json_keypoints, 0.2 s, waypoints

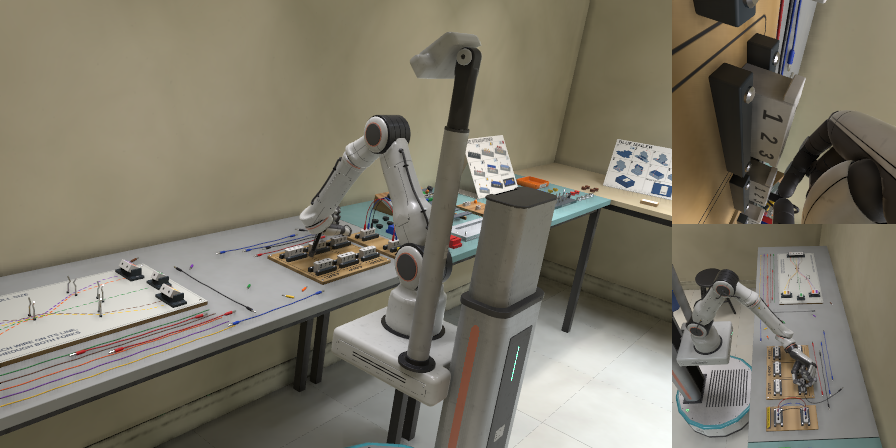R 599 -336 63, -19 -92 -36, 98 -20 0, 0, tips 24 54 155, 26 78 157, 9 64 89, -13 61 79, -32 59 72. Base. Camera -760 1368 785, 60 -74 -31, -74 -66 12
{"arm": {"points": [621.7, -226.6, 105.8, 589.4, -334.4, 63.0, 609.0, -338.4, 62.9], "thumb": [23.7, 53.6, 154.6], "index": [26.3, 78.1, 157.5], "middle": [9.5, 64.3, 89.3], "ring": [-13.5, 61.3, 79.5], "little": [-32.3, 59.2, 72.3]}, "base": [0.0, 0.0, 0.000]}

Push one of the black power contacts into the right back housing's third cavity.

{"arm": {"points": [620.8, -227.5, 105.2, 586.6, -334.8, 61.8, 611.1, -339.6, 61.6], "thumb": [24.2, 47.0, 154.6], "index": [25.4, 86.6, 157.0], "middle": [9.5, 63.3, 94.8], "ring": [-14.6, 60.3, 81.5], "little": [-30.8, 57.2, 75.4]}, "base": [-0.3, -0.6, 0.000]}
